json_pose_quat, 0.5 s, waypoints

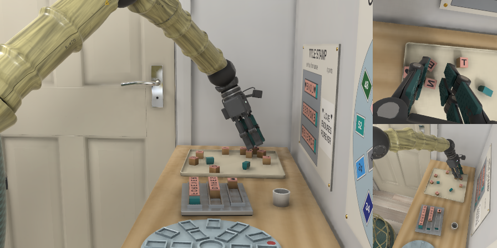R 910 26 860, 31 -33 -89, -72 -70 0, 29. Camera 147 -1005 1150, 45 87 -18, 89 -46 -1
{"arm": {"position": [0.910, 0.026, 0.860], "rotation": [0.093, 0.896, -0.378, 0.215], "gripper": 0.029}}

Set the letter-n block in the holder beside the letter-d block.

{"arm": {"position": [0.911, 0.026, 0.843], "rotation": [0.093, 0.894, -0.382, 0.216], "gripper": 0.019}}
